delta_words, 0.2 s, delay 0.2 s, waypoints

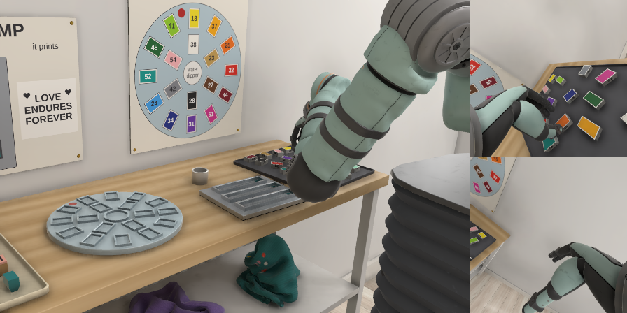R 436 90 1300, 0 100 0, -55 0 84, 81, tips 13 -10 103, 18 89 104, 3 90 105. L 188 348 1117, -1 100 4, 40 4 -92, 24, tips 12 -21 105, 18 -58 105, 4 -58 105. Base. Camera 1199, 2 31 95, 100 -5 0

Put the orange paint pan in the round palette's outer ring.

R right 0 tipaway 0 L down 2 open 1t500500500i500500500m500500500 B500500499
